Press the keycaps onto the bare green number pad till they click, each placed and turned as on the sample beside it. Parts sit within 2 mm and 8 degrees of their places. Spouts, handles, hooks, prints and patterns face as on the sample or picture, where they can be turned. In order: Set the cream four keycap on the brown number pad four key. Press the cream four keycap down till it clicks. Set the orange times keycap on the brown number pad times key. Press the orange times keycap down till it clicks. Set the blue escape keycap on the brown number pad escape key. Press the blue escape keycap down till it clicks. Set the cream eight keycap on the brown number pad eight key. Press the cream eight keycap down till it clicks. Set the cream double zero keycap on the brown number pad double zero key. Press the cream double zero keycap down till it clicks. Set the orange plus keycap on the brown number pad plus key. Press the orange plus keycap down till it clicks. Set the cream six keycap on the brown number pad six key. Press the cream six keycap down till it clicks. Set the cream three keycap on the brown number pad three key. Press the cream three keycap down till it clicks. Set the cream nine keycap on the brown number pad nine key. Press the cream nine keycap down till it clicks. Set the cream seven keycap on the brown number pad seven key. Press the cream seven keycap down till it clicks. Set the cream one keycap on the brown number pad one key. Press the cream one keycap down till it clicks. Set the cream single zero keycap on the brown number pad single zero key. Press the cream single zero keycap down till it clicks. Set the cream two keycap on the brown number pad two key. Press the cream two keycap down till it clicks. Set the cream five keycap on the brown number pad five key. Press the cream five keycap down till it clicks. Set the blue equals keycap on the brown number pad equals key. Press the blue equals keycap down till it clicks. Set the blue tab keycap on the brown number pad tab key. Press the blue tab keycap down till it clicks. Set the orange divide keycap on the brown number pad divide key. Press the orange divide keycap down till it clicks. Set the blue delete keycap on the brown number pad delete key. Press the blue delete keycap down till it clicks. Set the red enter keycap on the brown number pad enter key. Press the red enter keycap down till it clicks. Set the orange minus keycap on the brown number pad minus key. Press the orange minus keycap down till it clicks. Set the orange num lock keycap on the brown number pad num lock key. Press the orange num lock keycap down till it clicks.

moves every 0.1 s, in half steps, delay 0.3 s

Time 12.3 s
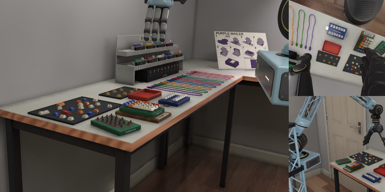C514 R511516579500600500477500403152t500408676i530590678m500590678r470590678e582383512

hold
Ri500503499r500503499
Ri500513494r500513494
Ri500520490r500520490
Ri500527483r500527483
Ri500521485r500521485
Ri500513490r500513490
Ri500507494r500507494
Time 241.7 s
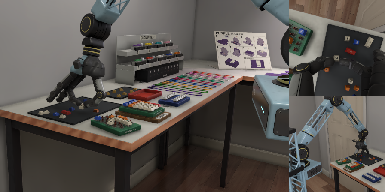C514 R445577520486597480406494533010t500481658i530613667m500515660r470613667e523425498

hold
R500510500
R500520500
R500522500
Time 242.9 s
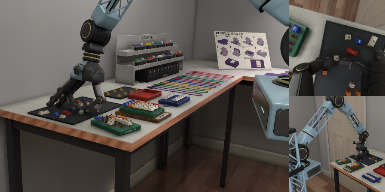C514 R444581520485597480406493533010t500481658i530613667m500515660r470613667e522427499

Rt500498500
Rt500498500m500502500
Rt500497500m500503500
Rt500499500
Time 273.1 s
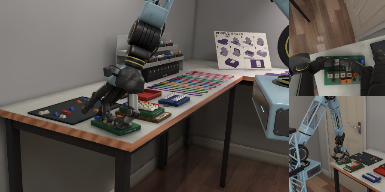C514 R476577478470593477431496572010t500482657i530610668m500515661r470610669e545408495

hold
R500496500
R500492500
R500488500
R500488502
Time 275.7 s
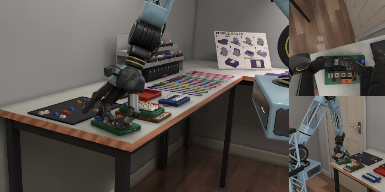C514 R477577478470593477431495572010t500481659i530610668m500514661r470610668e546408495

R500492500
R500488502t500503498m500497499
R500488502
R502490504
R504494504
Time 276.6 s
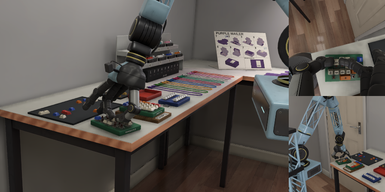C514 R477574479470593477431495572010t500481658i530610668m500515661r470610668e548406492

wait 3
R498506498498498498500
R496512496498496496500
R496514498
R498510500
hold
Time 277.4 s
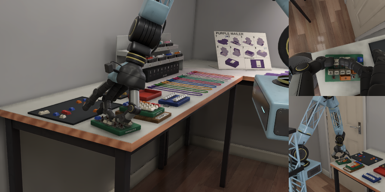C514 R477575478471593476430497571010t500481658i530610668m500515661r470610668e546407492

R500504500
hold
hold
hold
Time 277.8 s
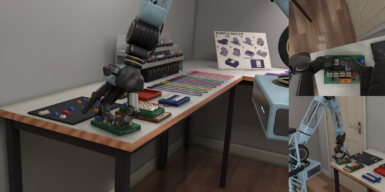C514 R476577478472593476430497571010t500481658i530610668m500515661r470610668e544408493

hold
hold
R498500498
R498502496
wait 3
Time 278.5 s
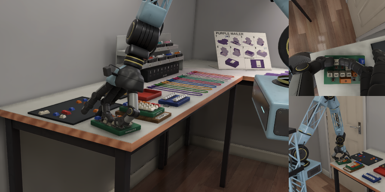C514 R476577478472593476430497571010t500481658i530610668m500515661r470610668e544408493

hold
hold
Rt500501499m500498499
Rt500499500m500499500
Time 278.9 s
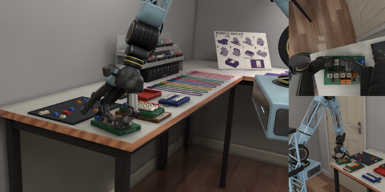C514 R476577478472593476430497571010t500481658i530610668m500515661r470610668e544408493

Rm500501500
Rt500499500
R500498500t500499500m500502500
R500494500
R500490500
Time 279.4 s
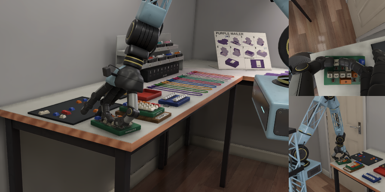C514 R476577478472593476430497571011t500481658i530610668m500515660r470610668e544408493

R500488500
R502488502m500501501
R504492504t500501500i500507495m500501500r500507495
R504496506i500510493r500510493
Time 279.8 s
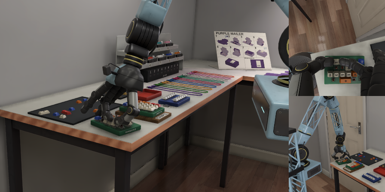C514 R476576478472593476430497571013t500480658i530610668m500516660r470610668e545407492

Ri500511492r500511492
Ri500507494r500507494
Ri500504496r500504496
hold
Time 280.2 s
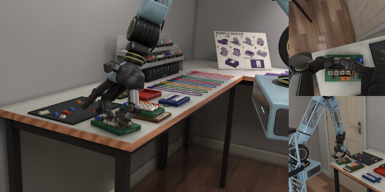C514 R477574478472593476430497571013t500481658i530618662m500517661r470618662e546406491

hold
R498502498498500498500t500504500i500501499m500496500r500501499
R496504498496500496500t500505500m500494500
R496504500t500505500
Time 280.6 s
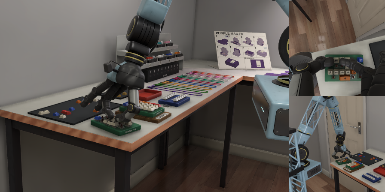C514 R477574478472593476430497571013t500481658i530624657m500517661r470624657e546406491

R498502500498500500500t500504500m500494500
R500506500t500504500m500494500
R500512500t500504500
R498514500t500504499
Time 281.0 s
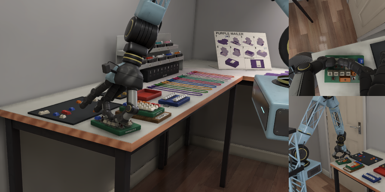C514 R476575478474593474430500571003t500485658i530624657m500512661r470624657e545407490

R498512500t500501499i500499502m500496498r500499502
R500514500t500502498i500497503m500495497r500497503
R500518500t500503498i500493506m500492496r500493506
Rt500504499i500493506r500493506
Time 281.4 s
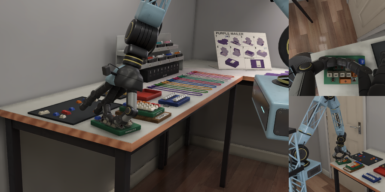C514 R476577478473593474430500571000t500489658i530624657m500508661r470624657e544408493

Ri500492506m500492497r500492506
Ri500492506r500492506
Ri500492506r500492506
R500508500t500503500i500493504r500493504
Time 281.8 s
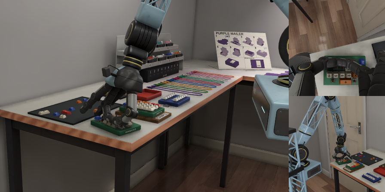C514 R476578478473593474430500571000t500489656i530618663m500507658r470618663e543409494

R498492500500496500500t500500501i500500499m500497499r500500499
R494474502500490500500t500494502i500510493m500506501r500510493
R484470507498480500500t500490502i500514490m500512501r500514490
R477478514498468500500i500512490r500512491
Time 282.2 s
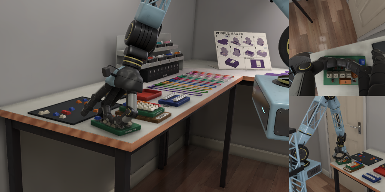C514 R476578478473593474430500571000t500489656i530608669m500507659r470608669e543409493

R473492516500462500500t500494500
R473498516500462500500i500504497m500503500
R475500512500462500500r500501499e468520500
R473502514500462498500
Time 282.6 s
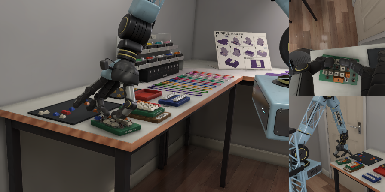C514 R472573481479593469417500555015t500479658i530623658m500518660r470624658e542408490

R473502514500462500500
R475502516500462500500
R473500518500462500500
R473500514500462500500
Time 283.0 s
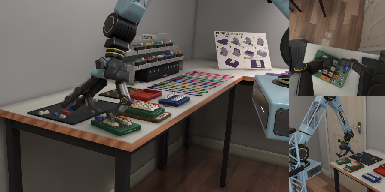C514 R467573483489593464405500531017t500478657i530625657m500519660r470624657e536412491

R473502514500462500500
R473502516500462500500
R471500514500462500500
R473502514500462500500
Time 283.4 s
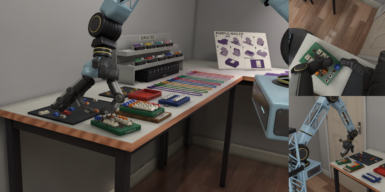C514 R462573486498593462400500507017t500478658i530625657m500519660r470625657e532416492

R475502514500462500500
R475502514500462500500
R473500514500462500500
R473500514502462500500
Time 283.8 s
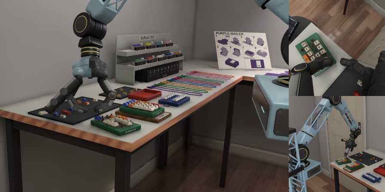C514 R456573489509592463403500476018t500478658i530625657m500519660r470625657e524423495

R473502516502462500500
R473502514500462500500
R473502516500462500500
R475502516500462500500
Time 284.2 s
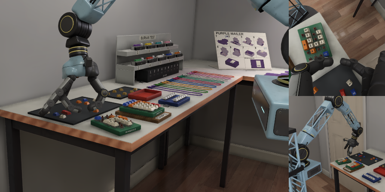C514 R452573492518593467411501453018t500478658i530625657m500519660r470625657e520427496

R475500514500462500500
R473500514500462500500
R473502514502462500500
R473502514502460500500
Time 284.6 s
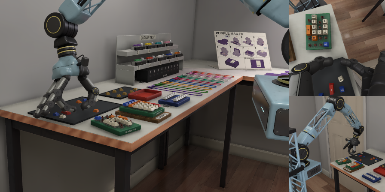C514 R446574495526593473427500431018t500478658i530625657m500519660r470625657e515433496

R473500516500460500500
R473502516500462500500
R473502516502462500500
R475502514502462500500
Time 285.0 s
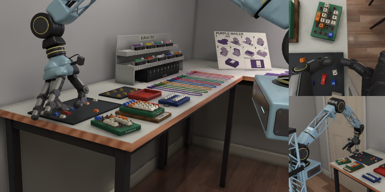C514 R441574498533593482450501414018t500478658i530625657m500519660r470625657e510439496

R473500514500462500500
R473502516500462502500
R473502516500462502500
R475500516502462500500
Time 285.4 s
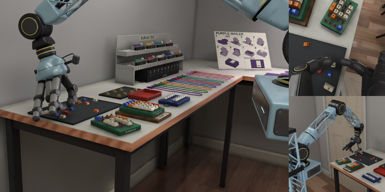C514 R436574502537593491475501403018t500478658i530625657m500519660r470625657e505444495

R475500516502462500500
R473502514502462500500
R473500514500462502500
R473500514500462500500
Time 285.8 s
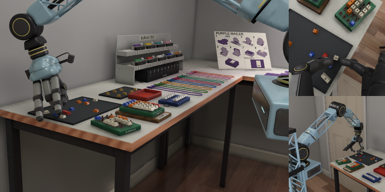C514 R430574506538593501502501400018t500478658i530625657m500519660r470625657e502449494

R473502516500462500500
R473502516502462500500
R473500516502462502500
R473498516500462502500
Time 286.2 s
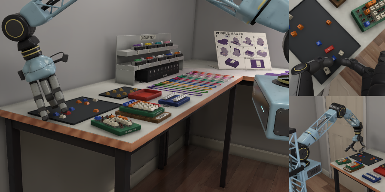C514 R424574509535593513532500405018t500478658i530625657m500519660r470625657e499453492

R473500516500460502500
R475504516500462500500
R477506512502466500500
R481508509502472502500
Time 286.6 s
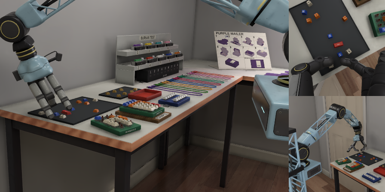C514 R418575513530593522557501418018t500478658i530625657m500519660r470625657e498454492

R486512507500480502500
R494516504500490500500
R498514502500496500500
hold
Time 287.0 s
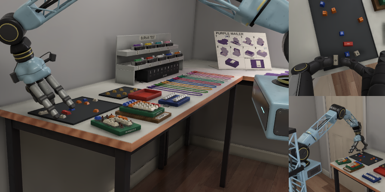C514 R414576515525593528573502431018t500478658i530625657m500519660r470625657e498455491

hold
hold
hold
R500506500
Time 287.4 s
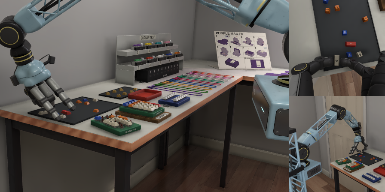C514 R414578515524593529574502433018t500478658i530625657m500519660r470625657e497456491

R500514498
R502524498
R502526498
R502520500
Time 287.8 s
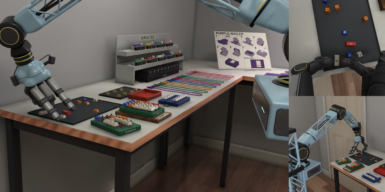C514 R413579515524593529574502433018t500478658i530625657m500519660r470625657e497457491

R500512500
hold
Rt500500501
Rm500501501
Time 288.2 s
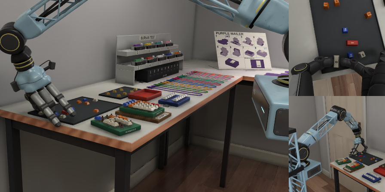C514 R414583515524593529574502433017t500478657i530625657m500519659r470625657e496459491

hold
Rt500501501m500499501
R500506500498500498500t500504501m500496501
R500506500496500494500
Rt500504501m500496501
Rt500498500m500500501
R502510500t500499500i500498501m500497499r500497502
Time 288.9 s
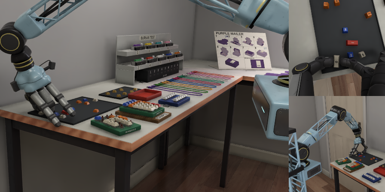C514 R414583515524593528574501433013t500481657i530625657m500517660r470625657e496459492

R502516500i500496504r500495504
R500520500t500501500i500494505r500493506
R500524500i500492506r500494505
R500524500r500492506
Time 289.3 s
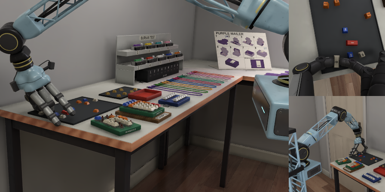C514 R414583515526593527574499433011t500481656i530623659m500516659r470622659e495460492

Ri500494504r500493505
R500522500
R500518500r500492506
R500516500
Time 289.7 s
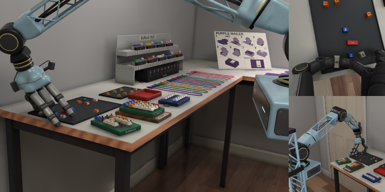C514 R414583515526593526573499432011t500481656i530614665m500516658r470620661e495461492

R500514500
R500510500
R500508500
R500506500
R500504500
R500502502
R500500502i500499501
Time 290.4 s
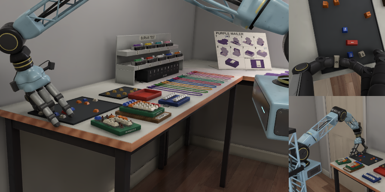C514 R414583515526593526573499432011t500481656i530612666m500516659r470618663e495461492

R500494502
R502490502
R502484502m500497499
R500480502
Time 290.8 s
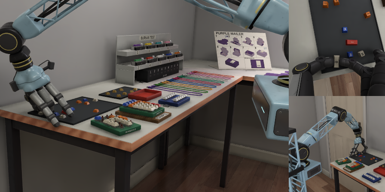C514 R413583515526593526573498432011t500481657i530612667m500515660r470617664e495460492

R500482502
R500488500
hold
hold
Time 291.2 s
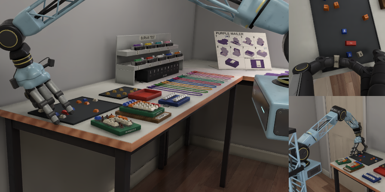C514 R414579515526593527574499432011t500481657i530612667m500515660r470612667e496458492

R500500500
hold
R502498500
R514490493
R531480484t500502499i500499501r500499501
R558478470
